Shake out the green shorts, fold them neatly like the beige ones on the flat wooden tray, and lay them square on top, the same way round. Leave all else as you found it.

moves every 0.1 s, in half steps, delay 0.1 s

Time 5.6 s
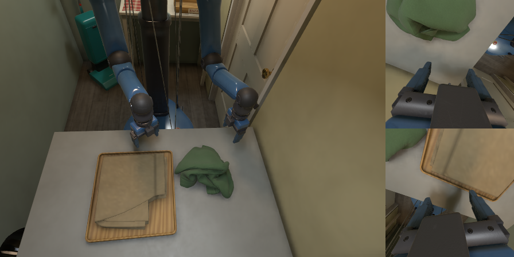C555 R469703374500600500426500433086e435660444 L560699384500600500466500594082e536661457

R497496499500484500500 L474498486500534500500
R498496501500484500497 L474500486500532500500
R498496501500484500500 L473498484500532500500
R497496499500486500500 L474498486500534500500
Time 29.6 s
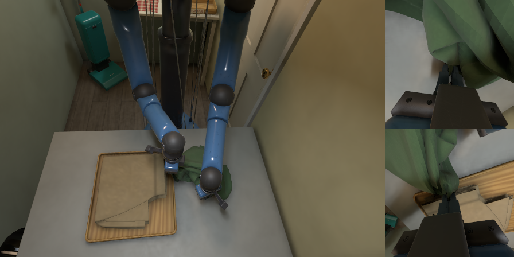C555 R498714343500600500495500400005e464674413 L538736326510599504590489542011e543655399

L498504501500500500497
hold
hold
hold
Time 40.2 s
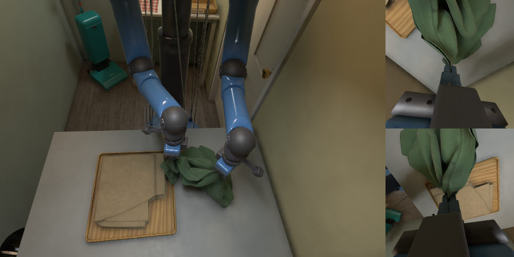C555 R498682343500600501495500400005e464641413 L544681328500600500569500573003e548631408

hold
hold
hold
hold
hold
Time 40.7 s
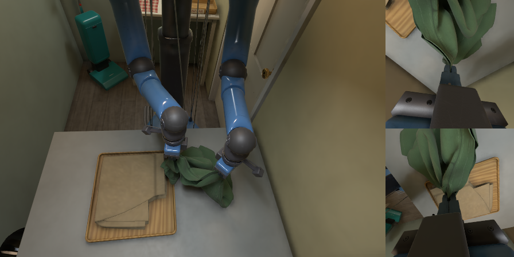C555 R498682343500600500495500400005e464641413 L544681328500600500569500573003e548631407

hold
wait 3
R500492496497498499500 L504494500498494501500
R499486491493498500500 L509486499494490502500
R498480489490498499500 L513480499491488501500
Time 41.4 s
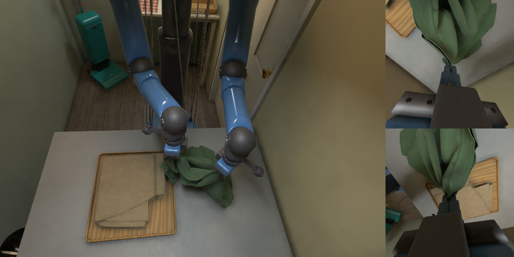C555 R498681342500600499496499400005e464641413 L544680328500600499567501575003e549632408

R497476488490498499500 L518476498491486501500
R496470483487496499500 L521470499489484502500
R496464479486496500500 L523466499487482501500
R496460479486496500500 L522464498484480501500
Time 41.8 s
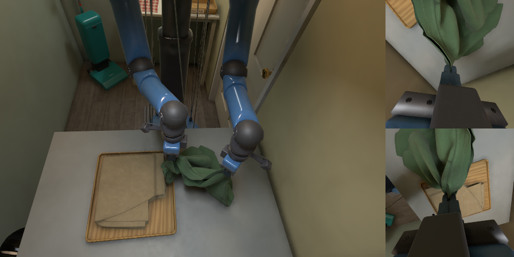C555 R497675339501599490498490401005e464642413 L548675327499600491558508581003e551635411

R498458478484496498500 L524460496485478503500
R497456481484496498500 L524458496485478503500
R497454481484496498500 L522454498485478503500
R497452481483494499500 L522454500485480503500
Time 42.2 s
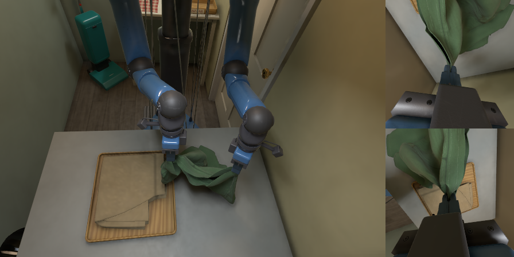C555 R496666334502598479500479402005e464641413 L553666326500598479544519588003e553637414

R497452481483496499500 L523452499485480503500
R497450481484496498500 L522450498484478501500
R497448481484496498500 L521450499484478501500
R498446482483496499500 L519448500483482504500
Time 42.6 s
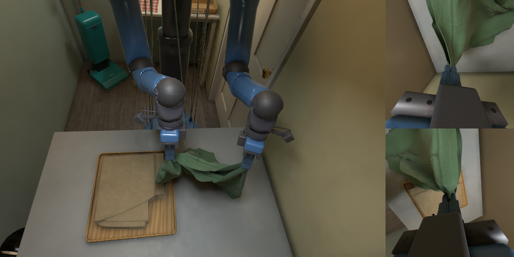C555 R496655330504594467503467406005e464640411 L558655326503594467529531591003e554638416

R498446482481496500500 L518446498482484505500
R498444482478498500500 L518446498479486504500
R498440482476498499500 L518444498477488505500
R498438482476498499500 L518440498477490505500
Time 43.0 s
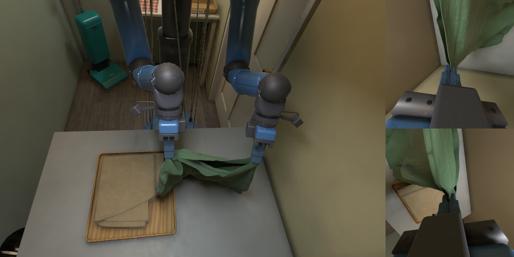C555 R495645326505589456505455411005e465640411 L562645326504590456518543589003e555638417

R498438482477498498500 L518436498477490505500
R496434483478498500500 L518434498477488505500
R495432484477498501500 L518432498476488504500
R494430483476500499500 L521428499476488504500
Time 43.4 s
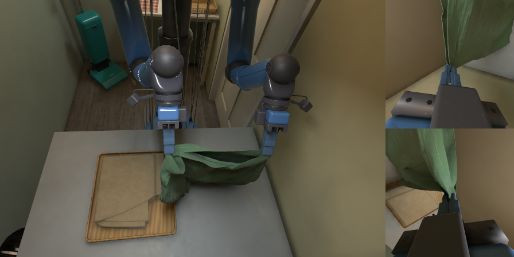C555 R496629322508579439507439421005e466638409 L565630325504580440508560580003e557639417

R492428484477500498500 L522428500476488504500
R490426485478500500500 L523428502476486504500
R490426485477500501500 L524428501478486502500
R490434488479502501500 L524434501481488503500
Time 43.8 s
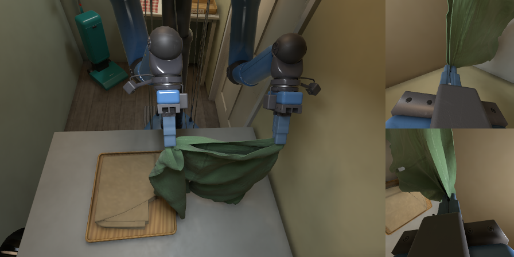C555 R496616319510569429507428431005e468637407 L567616325505569428500572569003e558638416

R486442490482504502500 L523442502482488502500
R486452490487504501500 L523452502486488500500
R485462491489504502500 L523464502490490499500
R482478495494504502500 L520480501
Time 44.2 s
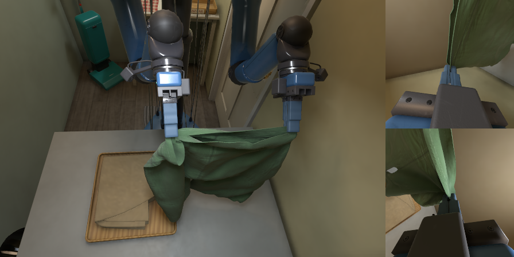C555 R497602316512559420508419442005e470634403 L569602325506559419494581558003e560636413

L518492502498492497500
hold
hold
hold
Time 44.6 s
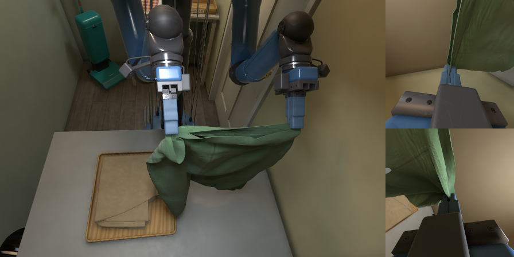C555 R497601316513557419508418443005e470634403 L569600325507557418493582557003e560636413

hold
hold
hold
hold
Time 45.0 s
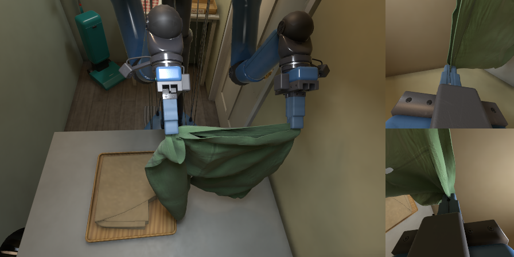C555 R497601316513557419508418443005e470634403 L569600325507557418493582557003e560636413

hold
hold
hold
hold
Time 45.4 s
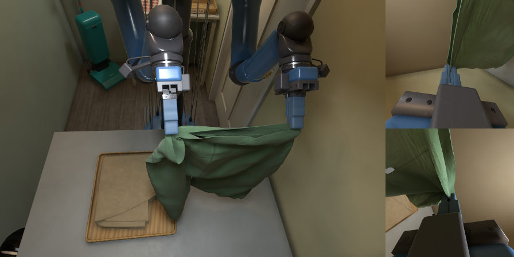C555 R497601316513557419508418443005e470634403 L569600325507557418493582557003e560636413

hold
hold
hold
hold
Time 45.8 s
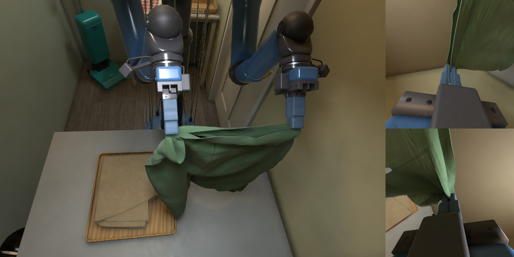C555 R497601316513557419508418443005e470634403 L569601325507557418493582557003e560636413

hold
hold
hold
hold
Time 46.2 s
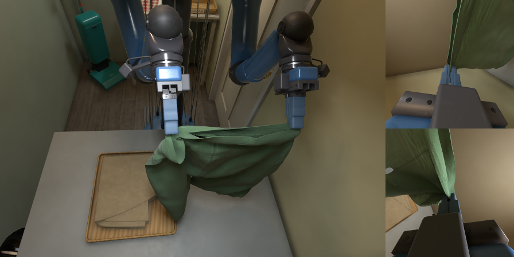C555 R497601316513557419508418443005e470634403 L569601325507557418493582557003e560636413

hold
hold
hold
hold
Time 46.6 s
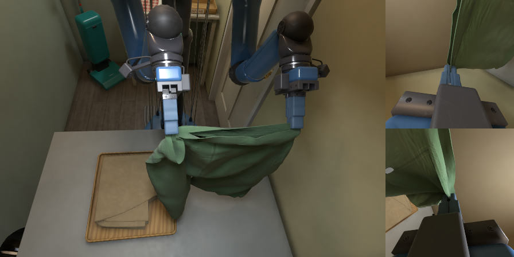C555 R497601316513557419508418443005e470634403 L569601325507557418493582557003e560636413

hold
hold
hold
hold
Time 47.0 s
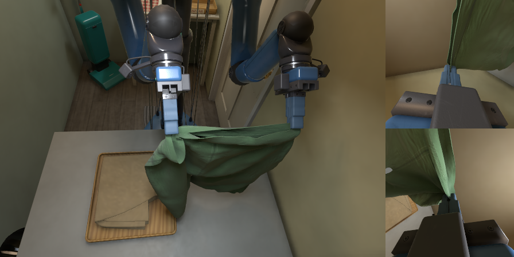C555 R497601316513557419508418443005e470634403 L569601325507557418493582557003e560636413

hold
hold
hold
hold
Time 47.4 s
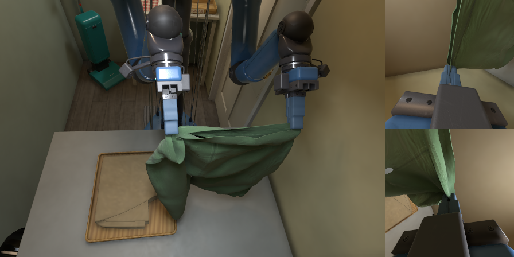C555 R497601316513557419508418443005e470634403 L569601325507557418493582557003e560636413

hold
hold
hold
hold
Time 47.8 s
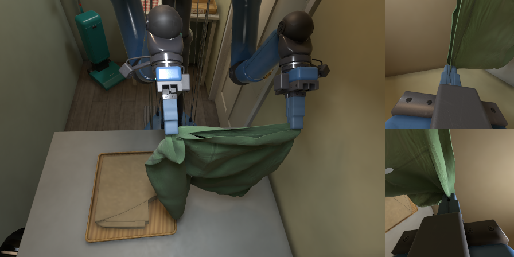C555 R497601316513557419508418443005e470634403 L569601325507557418493582557003e560636413

hold
hold
hold
hold
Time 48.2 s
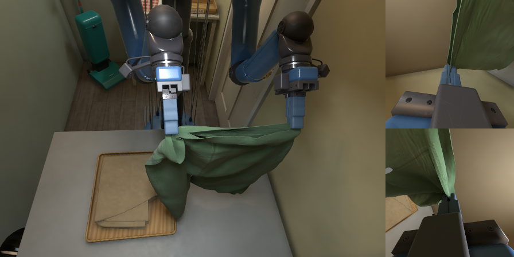C555 R497601316513557419508418443005e470634403 L569600325507557418493582557003e560636413

hold
hold
hold
hold
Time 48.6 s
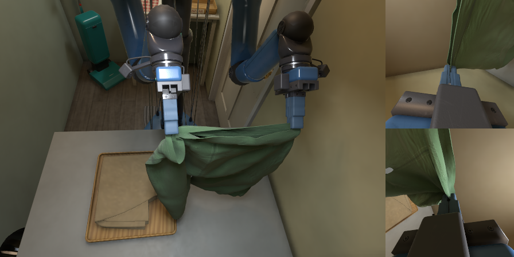C555 R497601316513557419508418443005e470634403 L569601325507557418493582557003e560636413

hold
hold
hold
hold
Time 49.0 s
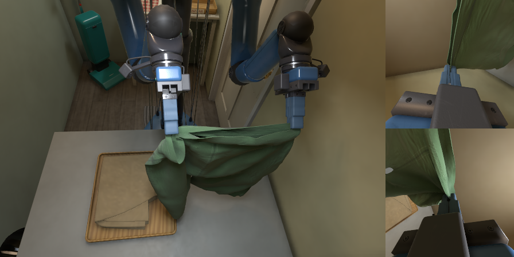C555 R497601316513557419508418443005e470634403 L569601325507557418493582557003e560636413

hold
hold
hold
R489490502497506502500 L510490505498494497500
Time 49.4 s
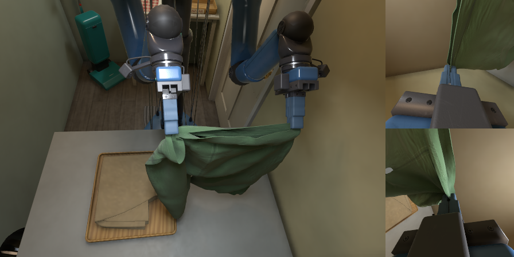C555 R497601316513557419508418443005e470634403 L569600325507557418493582557003e560636413

R495478508494506502500 L503480508495494496500
R500474512493504500500 L498474511494494494500
R504462502487504499500 L494460499488496496500
R509392444462504496500 L502390444462498493500
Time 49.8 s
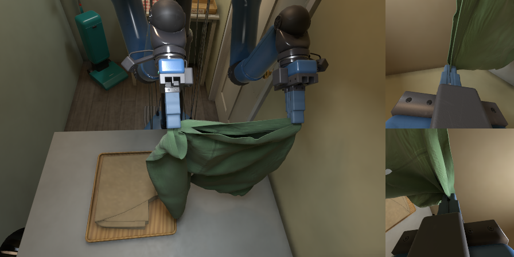C555 R498595318511552415506415448005e472633403 L568594326509552415493585552003e558635412

R512346404444502494500 L510346405444498491500
R500470478487500499500 L503470479489498498500
R491604563535500503500 L494606564535500503500
R498520518506500501500 L499520517504500500500
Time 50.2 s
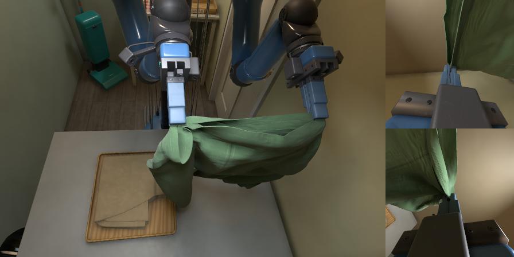C555 R499589312511545411505411455005e473631401 L568589321511545411494589545003e558633410

R506390446462500496500 L509390444463500495500
R499476491494500499500 L502474492494500499500
R491606560538500504500 L493608562537500505500
R497524509506502501500 L498526508506500501500
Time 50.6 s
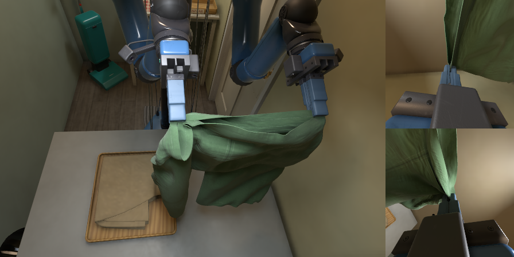C555 R499584311512541409505409460005e474628398 L568584320511541409494591540003e559630406

R506394439462502496500 L509394437463498495500
R500476488494500499500 L502474489493498497500
R490620573543500503500 L491620575543500503500
R491616578539500506500 L492618576541500504500
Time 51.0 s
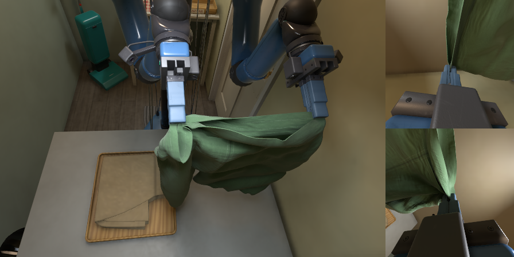C555 R499585311512541410505409459005e474628398 L568585320511541410494591541003e558630406

R493540538517500504500 L498540537517500501500
R497504509
hold
L501504494
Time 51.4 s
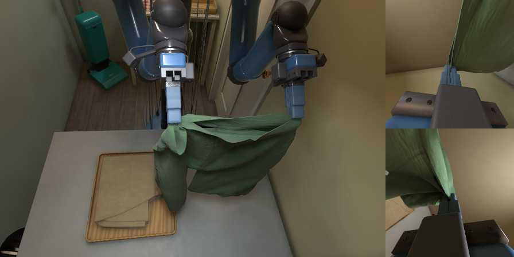C555 R498595319511553416507415448005e472633404 L567595328510553416493585552003e558635412

hold
R498500501
hold
hold
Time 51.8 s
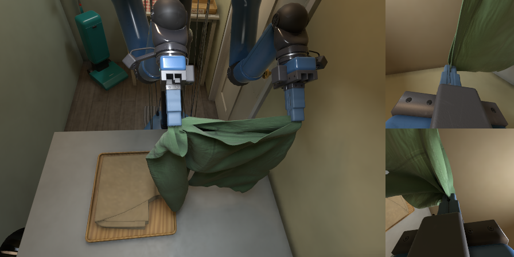C555 R498595318511553416507415448005e472633403 L567595327510553416493585553003e558635412

hold
hold
hold
hold
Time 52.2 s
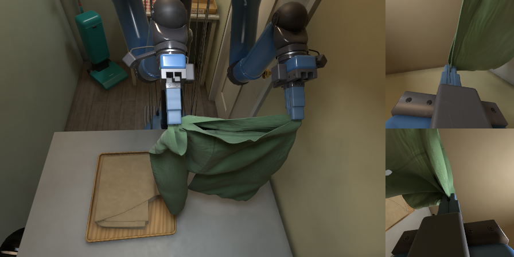C555 R498595319511553416507415448005e472633404 L567595327510553416493585552003e558635412

hold
hold
hold
hold
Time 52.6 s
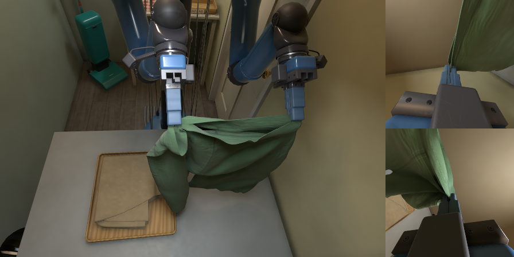C555 R498595319511553416507415448005e472633404 L567595327510553416493585552003e558635412

hold
hold
hold
hold
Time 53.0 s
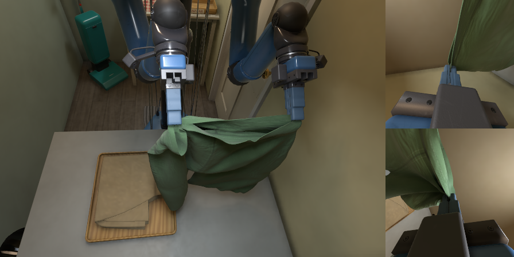C555 R498595319511553416507415448005e472633404 L567595327510553416493585552003e558635412

hold
hold
hold
hold
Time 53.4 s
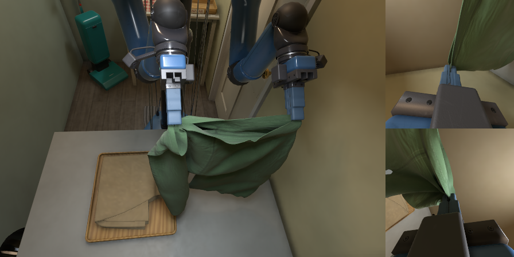C555 R498595319511553416507415448005e472633404 L567595327510553416493585552003e558635412

hold
hold
hold
hold
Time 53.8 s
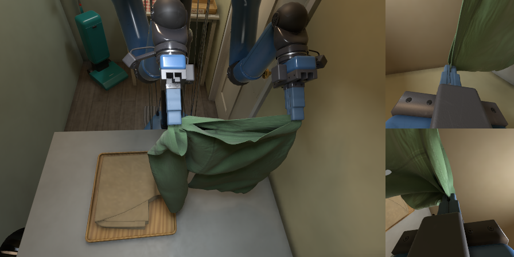C555 R498595319511553416507415448005e472633404 L567595327510553416493585552003e558635412

hold
hold
hold
hold
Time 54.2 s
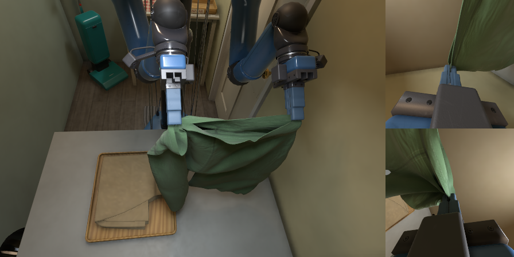C555 R498595319511553416507415448005e472633404 L567595327510553416493585552003e558635412

hold
hold
hold
hold
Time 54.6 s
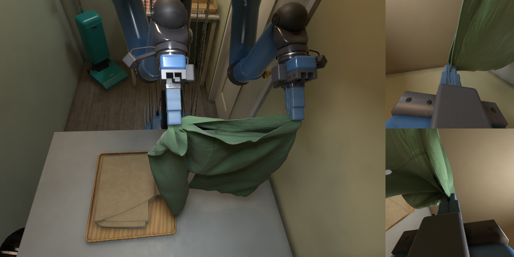C555 R498595319511553416507415448005e472633404 L567595327510553416493585552003e558635412

hold
hold
hold
hold
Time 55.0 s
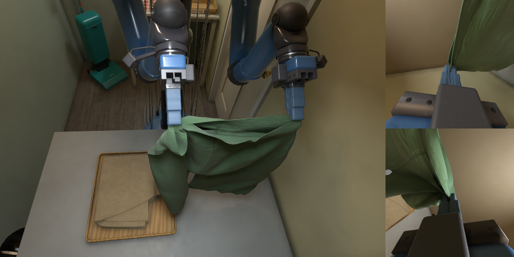C555 R498595319511553416507415448005e472633404 L567595327510553416493585552003e558635412

hold
hold
hold
hold
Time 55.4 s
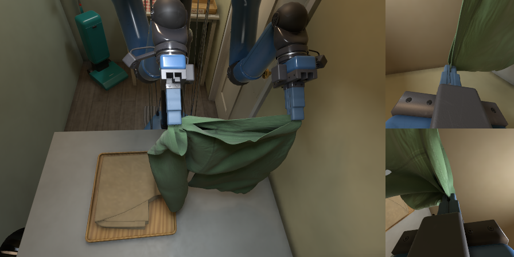C555 R498595319511553416507415448005e472633404 L567595327510553416493585552003e558635412

hold
hold
hold
hold
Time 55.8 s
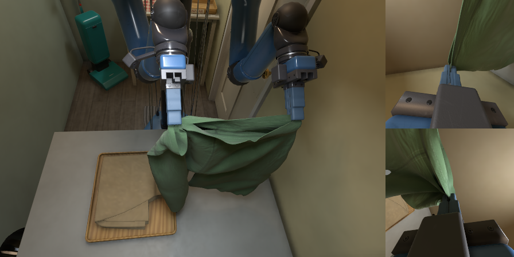C555 R498595319511553416507415448005e472633404 L567595327510553416493585552003e558635412

hold
hold
hold
hold
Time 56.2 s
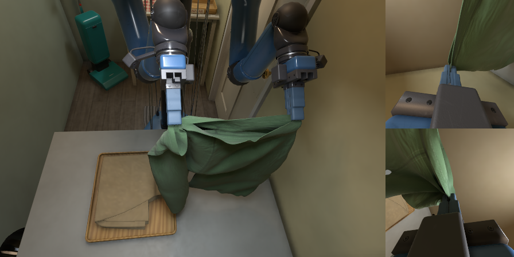C555 R498595319511553416507415448005e472633404 L567595327510553416493585552003e558635412

hold
hold
hold
hold
